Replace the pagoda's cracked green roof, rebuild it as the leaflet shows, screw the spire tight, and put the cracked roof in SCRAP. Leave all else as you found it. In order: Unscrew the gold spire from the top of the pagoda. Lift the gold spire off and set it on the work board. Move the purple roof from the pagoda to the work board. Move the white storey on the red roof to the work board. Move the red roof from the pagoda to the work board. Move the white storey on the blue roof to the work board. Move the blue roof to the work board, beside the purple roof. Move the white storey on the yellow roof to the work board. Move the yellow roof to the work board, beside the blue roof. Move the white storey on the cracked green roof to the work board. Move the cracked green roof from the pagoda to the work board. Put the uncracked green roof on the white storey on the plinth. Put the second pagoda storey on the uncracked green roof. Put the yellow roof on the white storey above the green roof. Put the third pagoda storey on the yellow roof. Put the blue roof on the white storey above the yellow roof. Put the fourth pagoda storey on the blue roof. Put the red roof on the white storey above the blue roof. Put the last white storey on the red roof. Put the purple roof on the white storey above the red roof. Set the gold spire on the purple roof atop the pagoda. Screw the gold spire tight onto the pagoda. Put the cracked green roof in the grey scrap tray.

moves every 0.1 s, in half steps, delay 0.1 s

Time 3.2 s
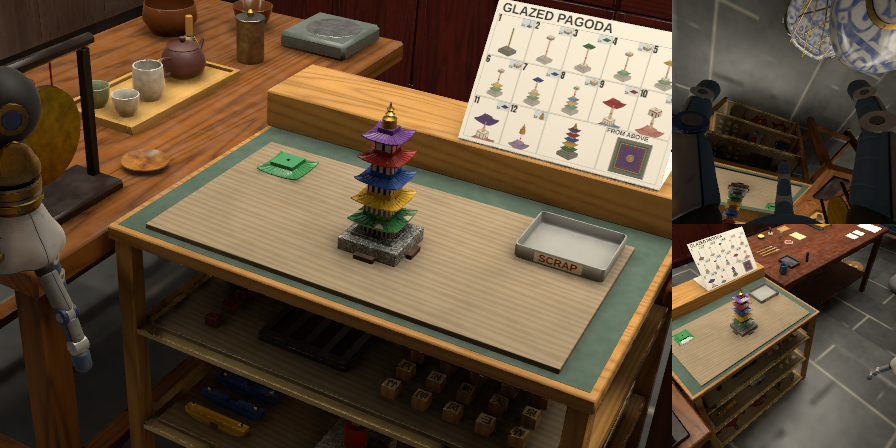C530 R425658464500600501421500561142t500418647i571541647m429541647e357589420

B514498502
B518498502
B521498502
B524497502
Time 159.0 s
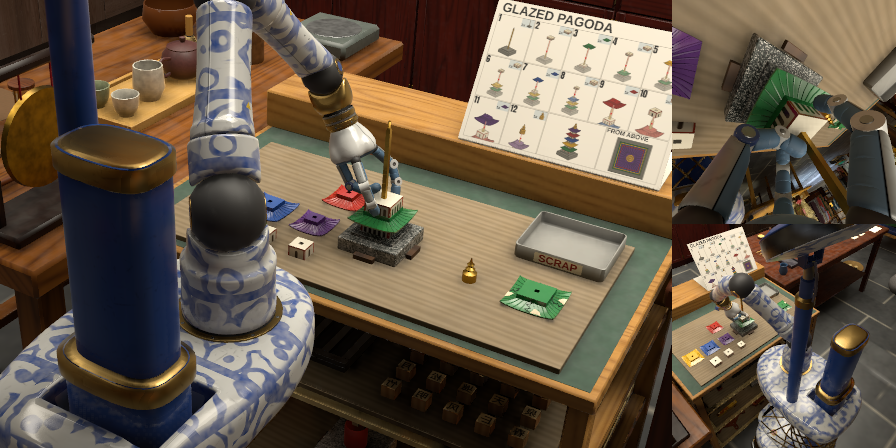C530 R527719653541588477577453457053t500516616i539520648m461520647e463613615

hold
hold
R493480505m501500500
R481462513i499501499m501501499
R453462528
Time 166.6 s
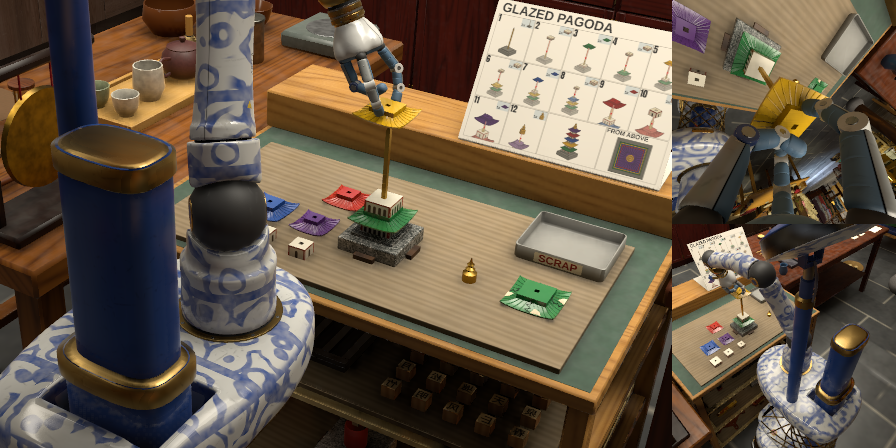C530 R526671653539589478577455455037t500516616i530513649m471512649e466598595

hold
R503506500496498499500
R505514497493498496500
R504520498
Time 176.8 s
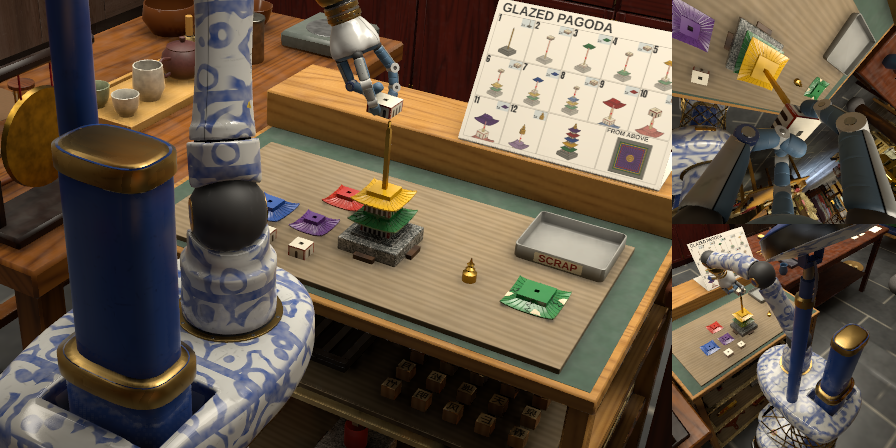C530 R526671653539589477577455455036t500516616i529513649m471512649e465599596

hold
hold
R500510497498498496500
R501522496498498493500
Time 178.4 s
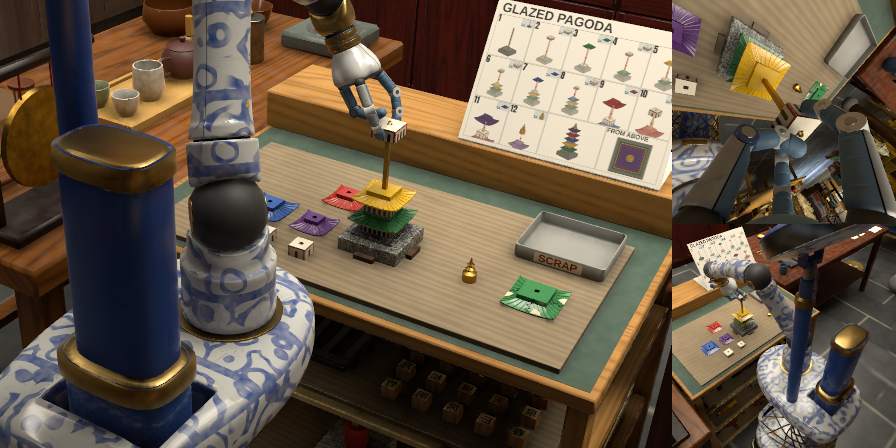C530 R527682652543587477576451457036t500516616i529513649m472512648e464601599

R500568500
R498584499
R498584499
R498572499
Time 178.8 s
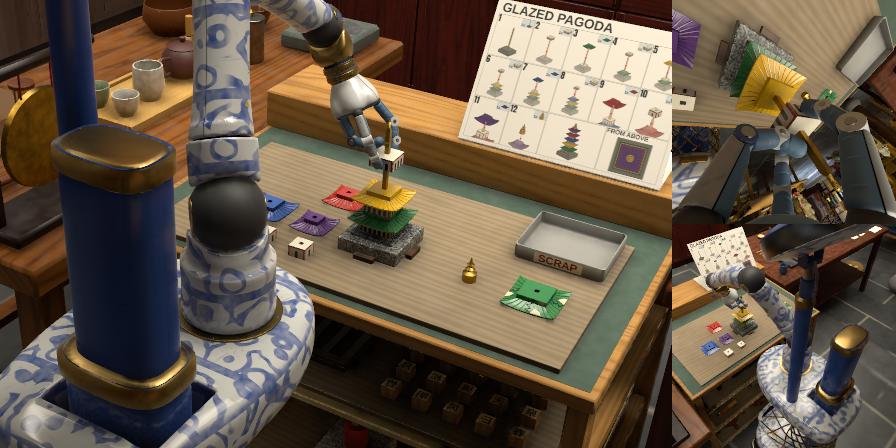C530 R527701652543587476576451457036t500516616i529512649m472512648e463606607

R498552499
R498532499
R498514499
hold
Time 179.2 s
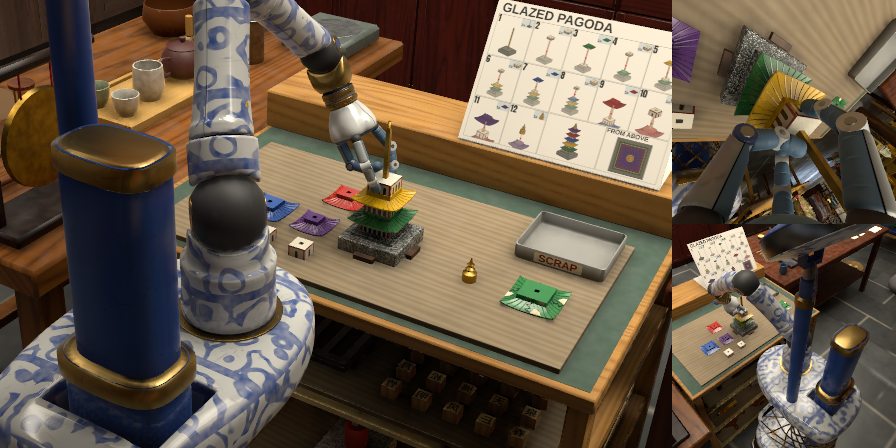C530 R527709652543587476576451457036t500516616i530513649m472512648e463609610

hold
hold
Ri508505500m489506500
Ri511506500m490506500
R501500498i511506500m490506500
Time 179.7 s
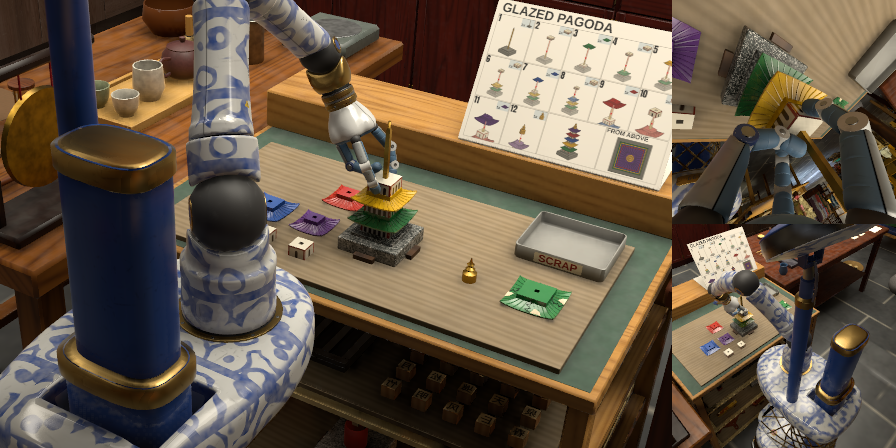C530 R526709652543587476576451457040t500515616i532515649m470514648e462609611

Ri506504499
Ri498501499m500501499
Ri495500499m503501499
Ri495500499m503501499
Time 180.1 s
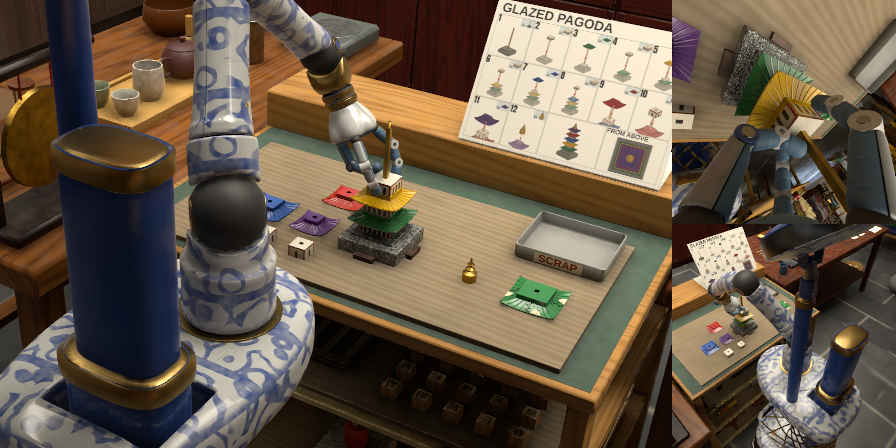C530 R527709652543587476576451457050t500516616i538519648m464519648e463609610

Rm502501499
hold
hold
R495484503
R487468510
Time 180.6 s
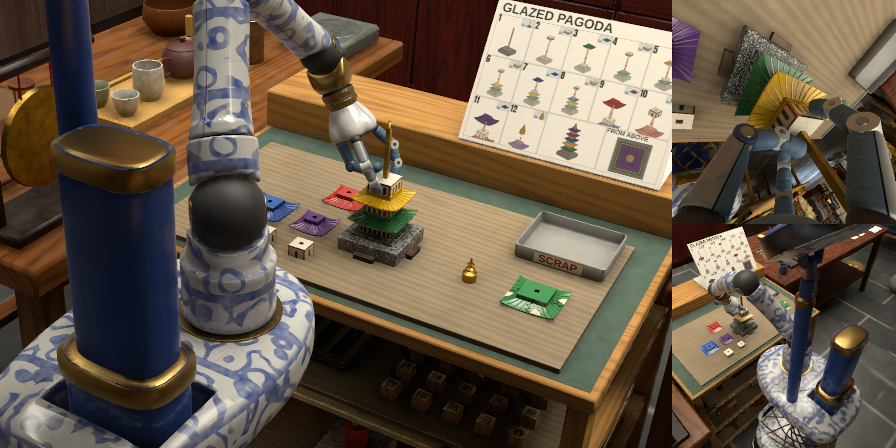C530 R526708652543587476576451457047t500516616i535519647m466520647e463609610

R462464523
R439470538
R424482546
R419496549
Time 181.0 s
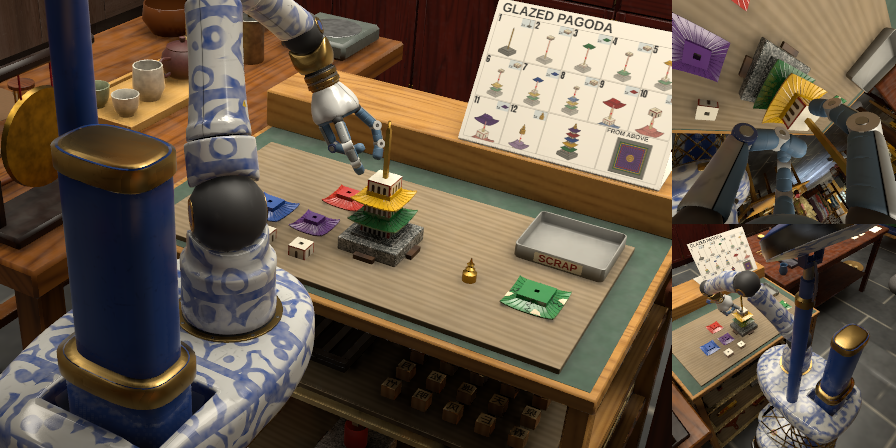C530 R514701660543587477576451457047t500516616i535519647m466520647e458608609

R422514549499502502500
R423530547500502503500
R427544543
R429554540502502501500
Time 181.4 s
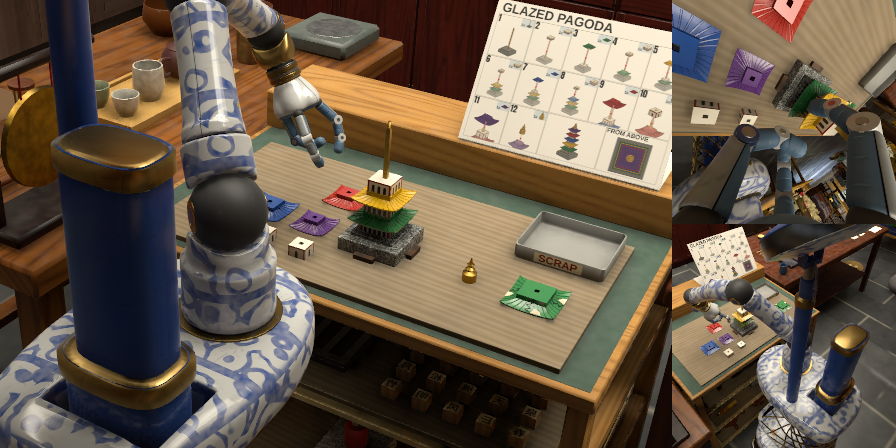C530 R496707670542587476576452456047t500516616i535519647m466520647e451615615

R432556540503502503500
R432556540502502504500
R435554539502502504500
R436552538
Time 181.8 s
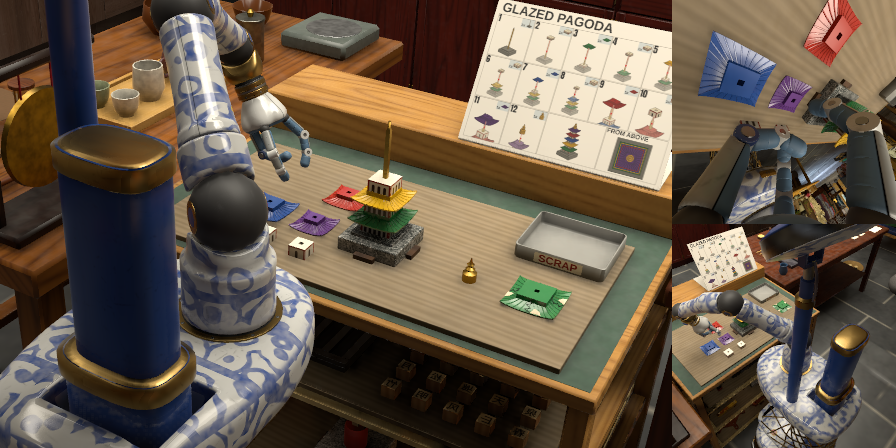C530 R483718677540588476576453455047t500516616i535519647m466520647e447623620

R451542529503500503500
R466528518
R485512508
R496504502
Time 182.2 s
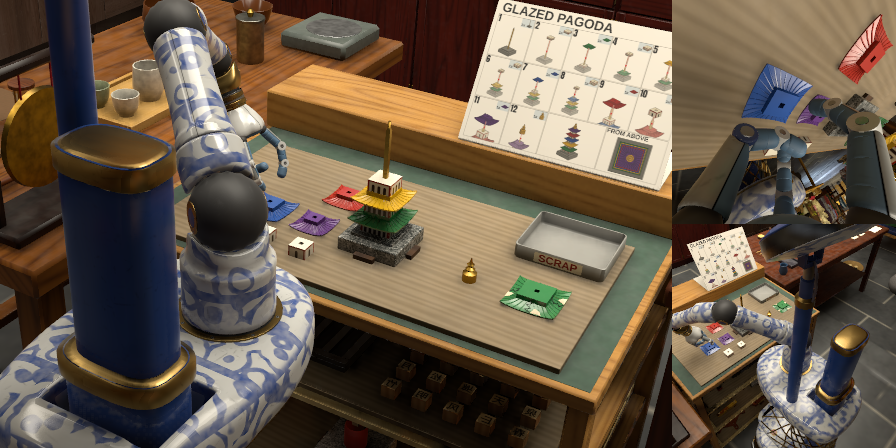C530 R473726683539589476576454454047t500516616i535519647m466520647e443632626

hold
hold
R500510500500502500500
R500524500
R502536501
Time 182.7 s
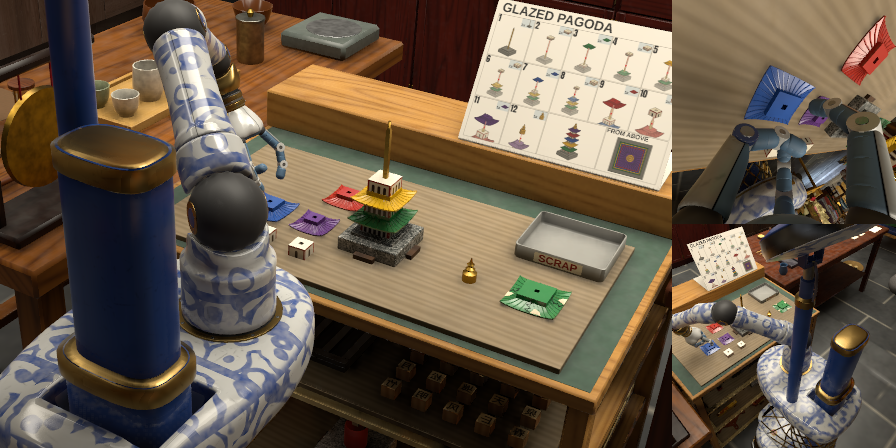C530 R473727682539589476576454454047t500515616i535519647m466520647e443633626

R502542501
R500538500
R498528499
R500514500
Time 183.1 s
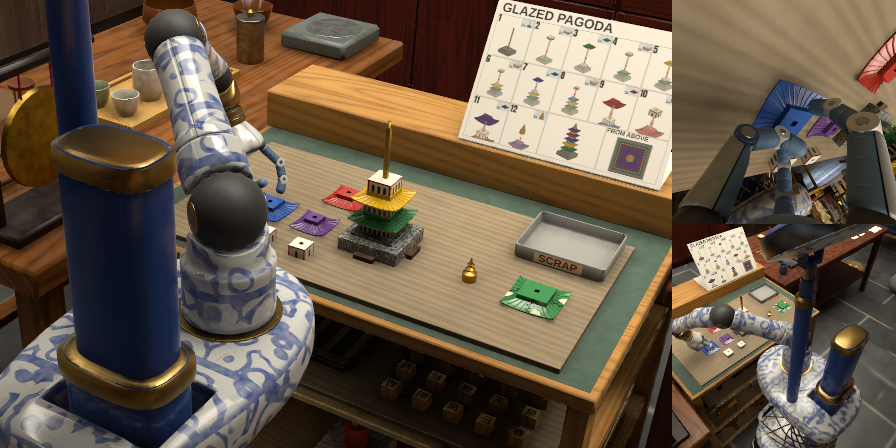C530 R473736683539589476576454454047t500516616i535519647m466520647e442638629

hold
hold
hold
Ri491495501m508495501
hold
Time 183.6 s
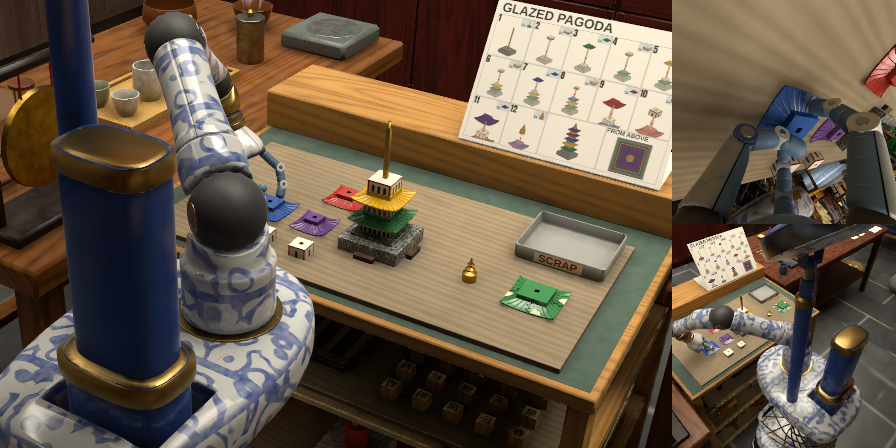C530 R473737683539589476576454454045t500516616i534519647m467519647e442639629

Ri490495500m509495501
Ri489495499m509495500
Ri488494498m510494499
Ri488494498m511494499
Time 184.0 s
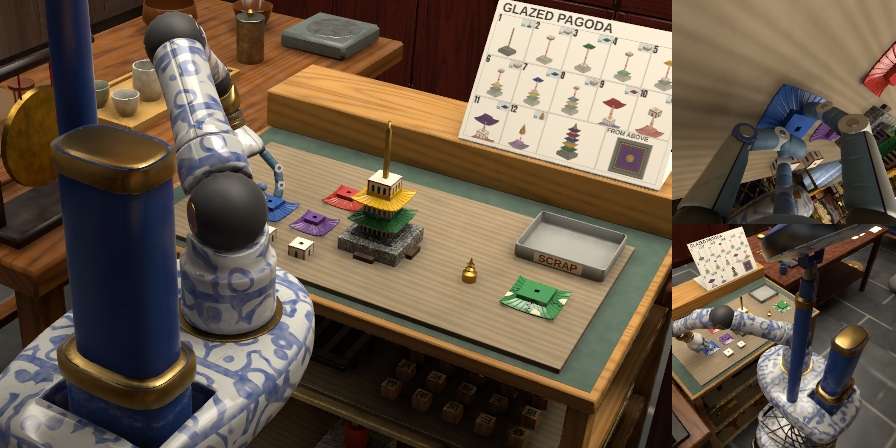C530 R473737683539589476576454454037t500516616i528516649m472516649e442638629

hold
hold
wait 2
R500486500
R501462498
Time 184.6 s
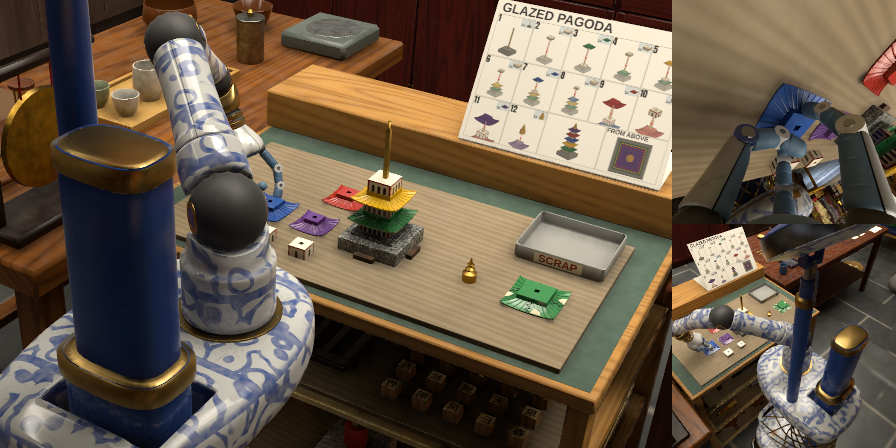C530 R473735683539589476576454454034t500516616i527513649m473513650e442638628

R507428495
R513406490
R526398485
R537400479
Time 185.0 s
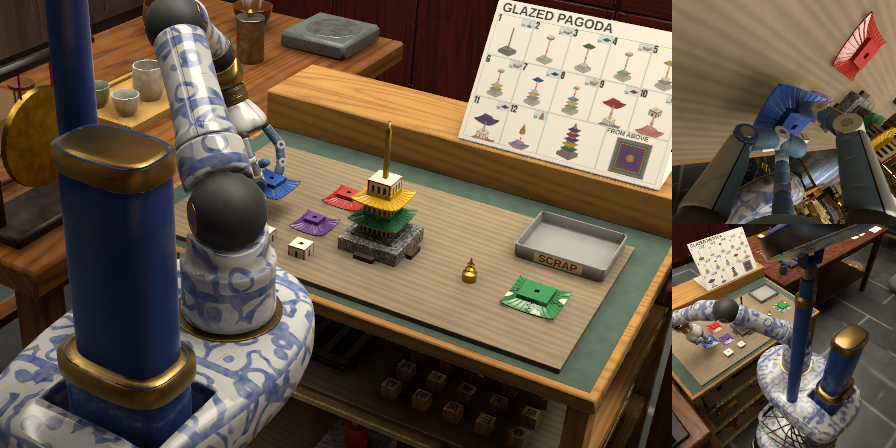C530 R475720681539589477576455453033t500516616i526512649m473512650e443630624

R542402475
R542402475498498499500
R542402475
R542404475
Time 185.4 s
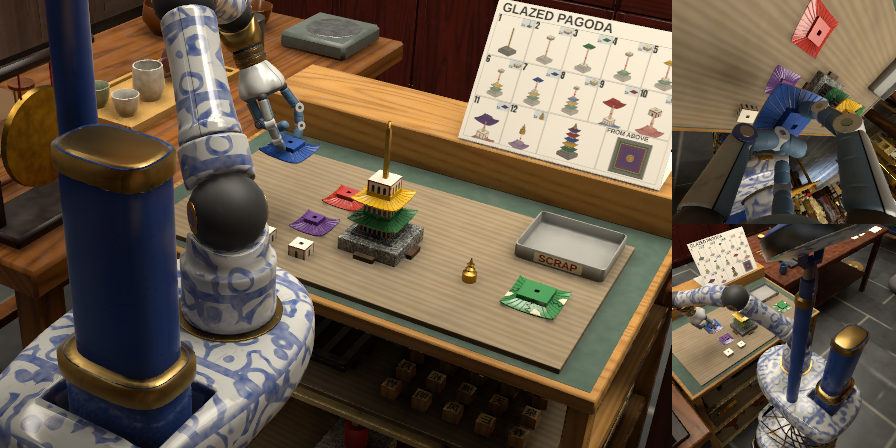C530 R485695676539589477577455454033t500516616i526512649m473512650e449614613

R543404474
R546406474
R556414469500498500500
R565428461
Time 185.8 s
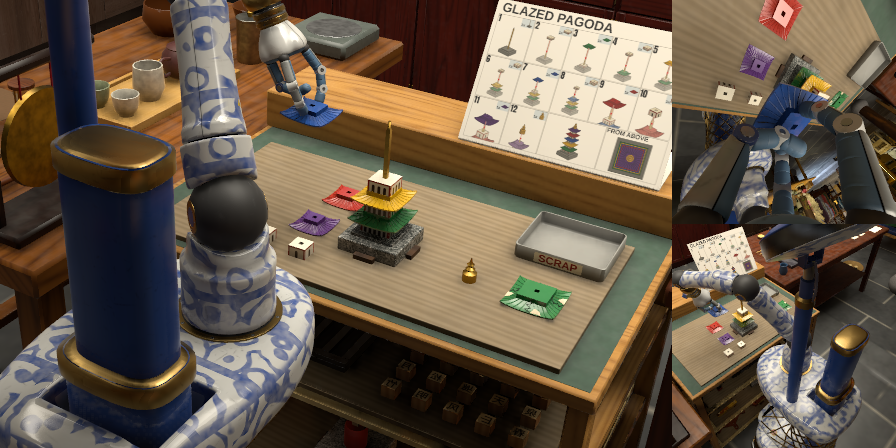C530 R495677671539589478577455454033t500515616i526512649m473512650e454608607

R577450453
R587472450
R591492449
R585506449
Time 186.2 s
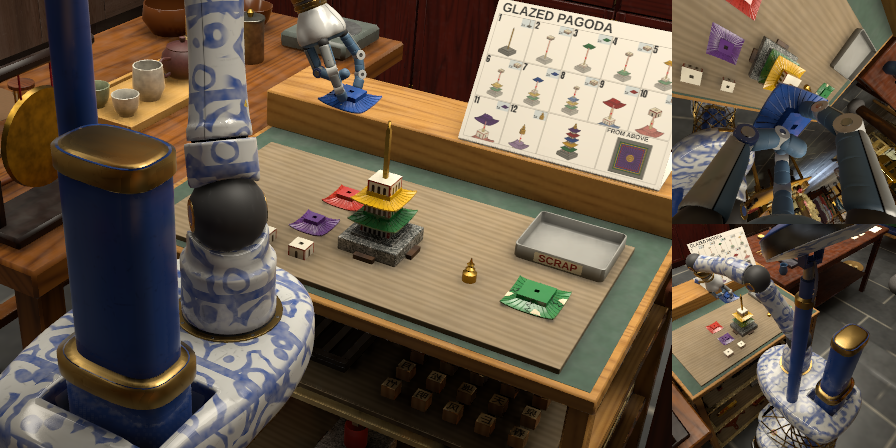C530 R512668661539589478577455455033t500516616i526512649m473512650e461601599

R568510458498500499500
R547508472
R524504487
hold
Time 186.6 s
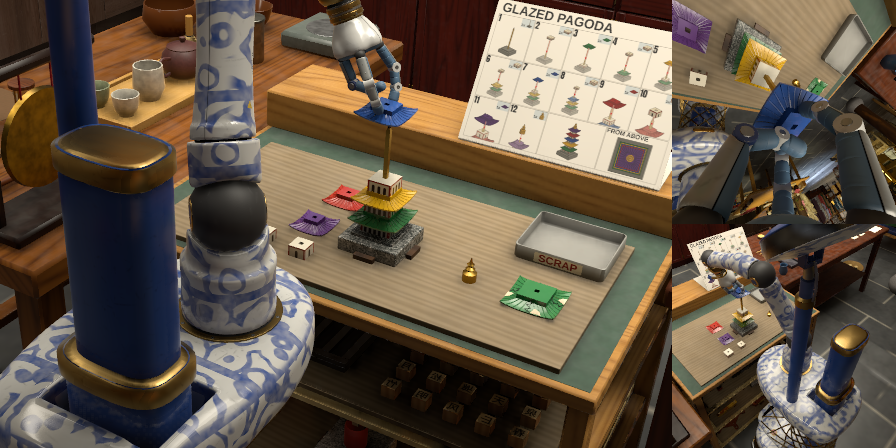C530 R526670653539589477577455455033t500516616i526512649m473512650e466599596

hold
hold
R501506498496500499500
R504512498493502496500
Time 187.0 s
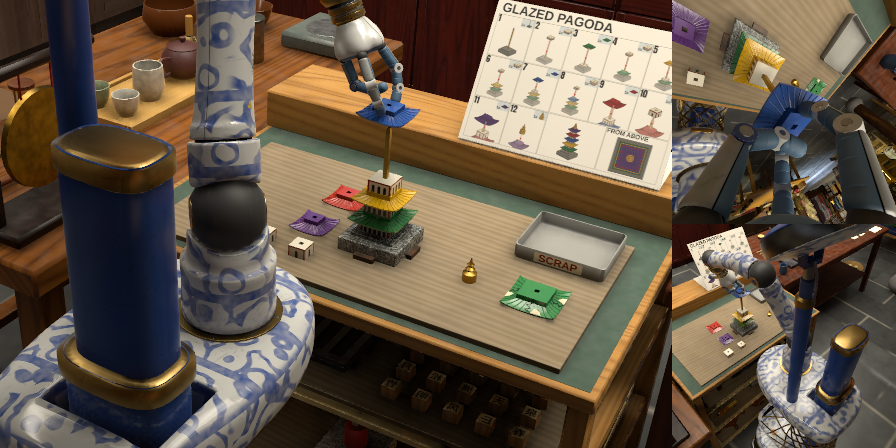C530 R526671653540589476577454456033t500515616i526512649m473512650e466599596

R503518500493502496500
R500522500495502496500
R500524500
R500524500500500500500
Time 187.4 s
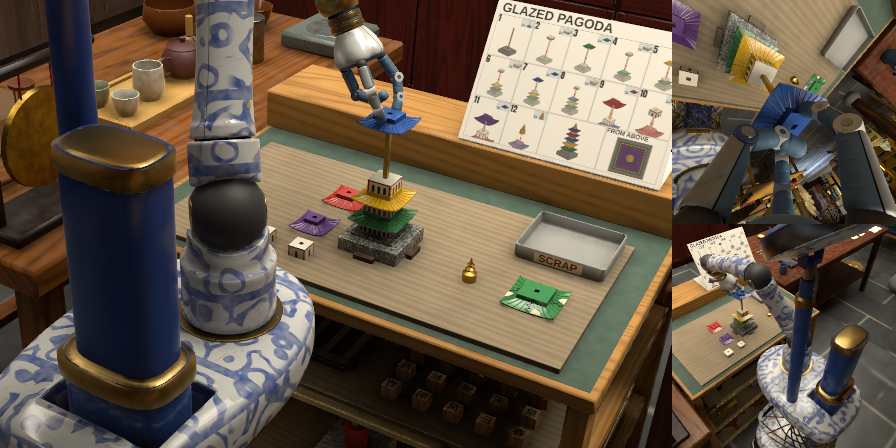C530 R527676653542587472575450456033t500516616i526512649m473512650e465601600

R500524500
R500522500
R500512497
R500502497
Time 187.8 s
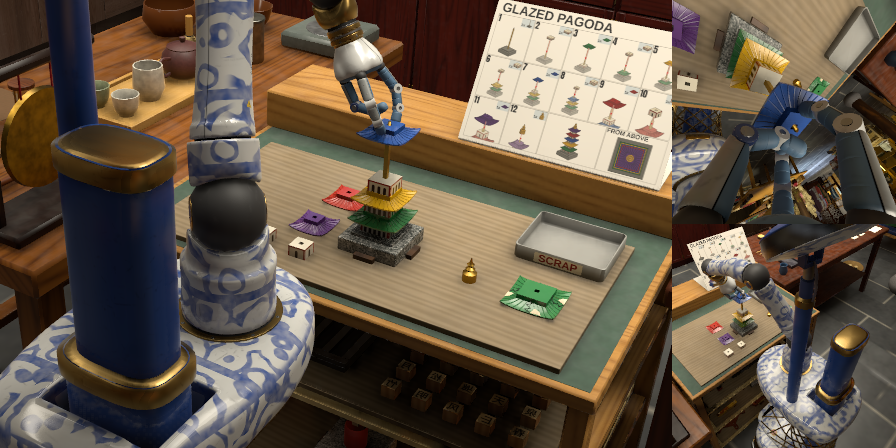C530 R527680653541587472575450456033t500516616i527512649m473512650e465602601

hold
hold
R500516500m509499498
R500534500
R498554499
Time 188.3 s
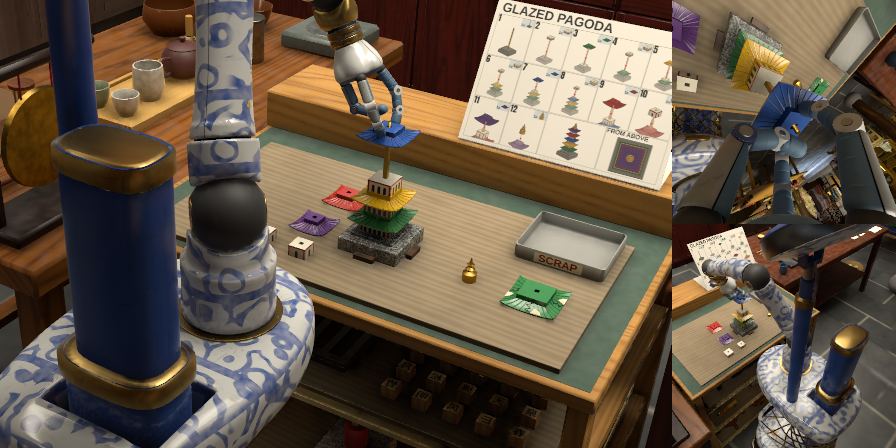C530 R527683653541587473575450456033t500516616i527512649m473512650e465602602

R498568499
R498566499
R498554499
R498538499
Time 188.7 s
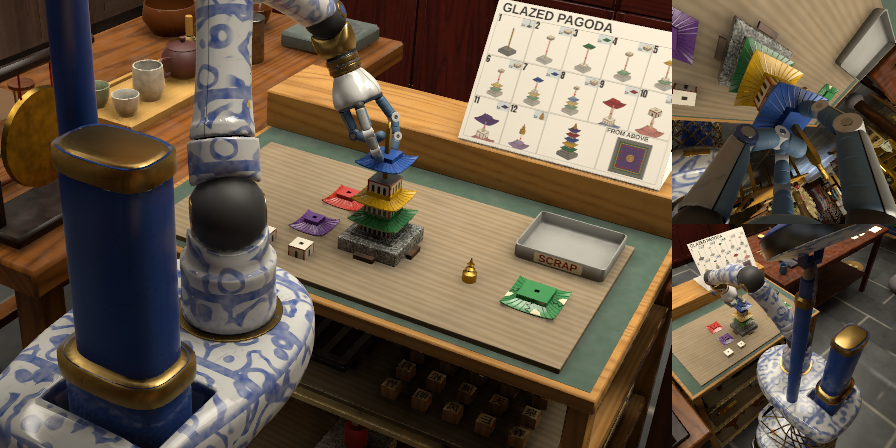C530 R527696653542587472575450456033t500516616i527512649m473512650e464606608

R498524499
R498512499
hold
hold
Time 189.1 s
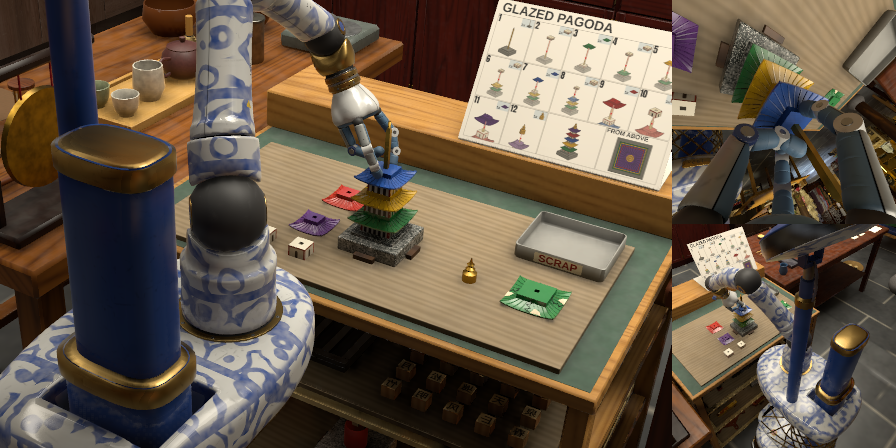C530 R527701653542587473575450456033t500516616i527512649m474512650e464607609

Ri508505500m491505500
Ri510506500m489506500
R500500500i511506500
Ri506504499m495503499
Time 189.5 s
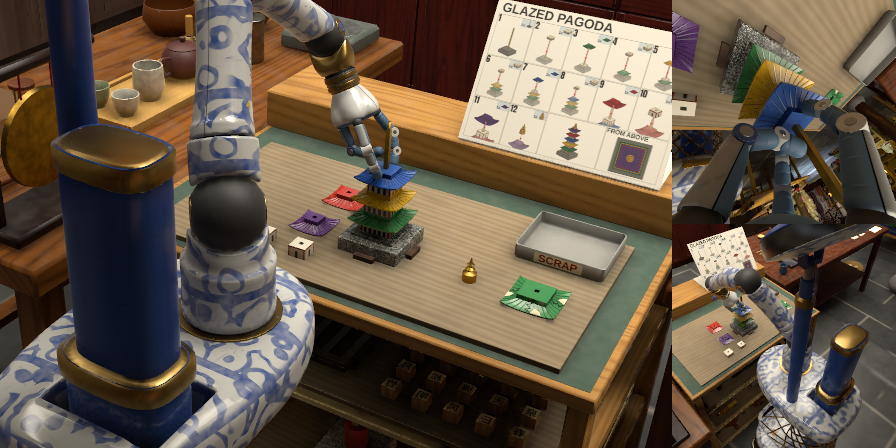C530 R527701653542587473575450456041t500516616i532515649m469515650e464607609

Ri499501498m501501498
Ri496500498m503501498
Rm503501498
hold
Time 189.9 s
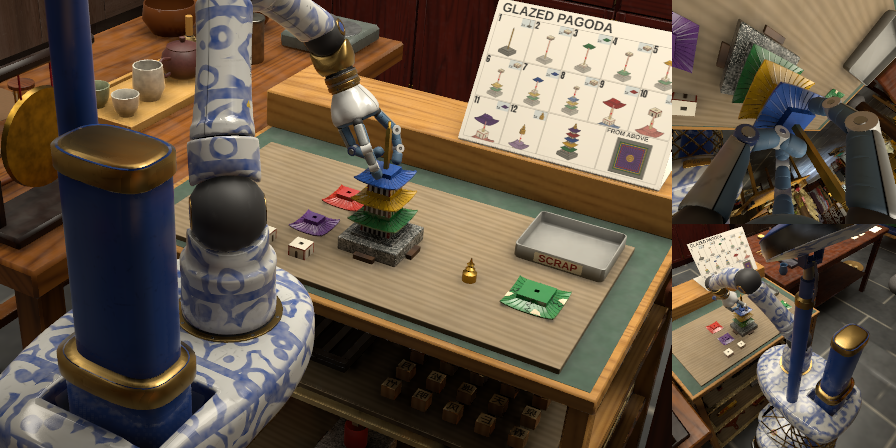C530 R527701653541587473575450456045t500516616i534518647m467518648e464607609

Ri499501499
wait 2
R495482503
R484464510
R459462523
